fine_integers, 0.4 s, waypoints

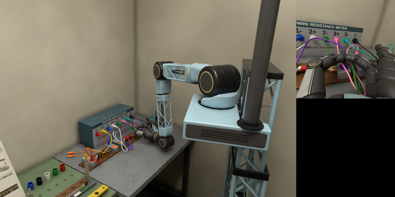R 577 -446 81, 86 -50 3, -50 -86 5, 0, tips 0 -12 160, 30 96 176, 0 7 163, -30 96 176. Base. Camera 78 1042 832, 26 -91 -32, -96 -28 1
57695,-44616,8098,18863,-4585,19173,0,0,-1199,16044,3034,9552,17613,0,703,16261,-3034,9570,17617,0,0,0

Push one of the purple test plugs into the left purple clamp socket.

57391,-44593,8160,19182,-4612,18994,341,0,-2106,15742,3034,11946,16063,0,1800,15956,-3034,11807,16272,3,0,1
